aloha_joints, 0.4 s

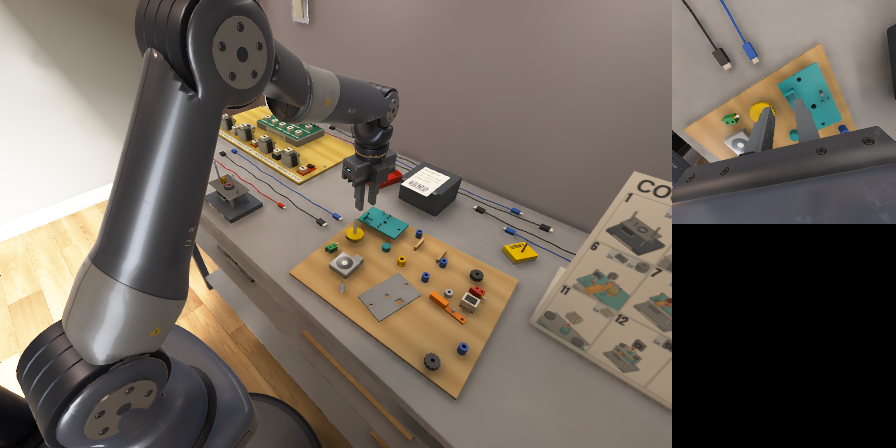R joints 3 44 66 1 70 -74, 594 -24 86, -1 1 -100, 94 -33 -2, 27. Torso joints 438. Base. Camera 99 -297 522, 60 44 -67, 59 -81 0
[0.052, 0.770, 1.156, 0.015, 1.228, -1.288, 0.24, 0.438, 0.000, 0.000, 0.000]

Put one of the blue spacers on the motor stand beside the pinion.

[0.199, 0.904, 0.979, 0.008, 1.266, -1.424, 0.24, 0.438, 0.000, 0.000, 0.000]
